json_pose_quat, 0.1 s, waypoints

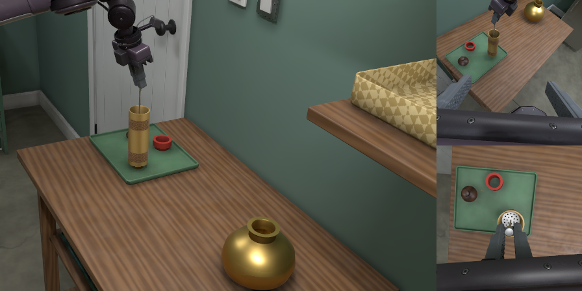R 591 -276 275, 29 -3 -96, -9 -100 0, 12. L 417 27 468, 20 -70 -68, -91 -39 13, 110. Base. Camera -323 -1287 837, 69 54 -48, 65 -75 10
{"right": {"position": [0.591, -0.276, 0.275], "rotation": [0.006, 0.988, -0.046, 0.148], "gripper": 0.012}, "left": {"position": [0.417, 0.027, 0.468], "rotation": [0.269, 0.778, -0.485, 0.296], "gripper": 0.110}, "base": [0.000, 0.000, 0.000]}

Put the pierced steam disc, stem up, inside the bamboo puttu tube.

{"right": {"position": [0.592, -0.275, 0.222], "rotation": [0.006, 0.988, -0.047, 0.150], "gripper": 0.000}, "left": {"position": [0.417, 0.028, 0.468]}}
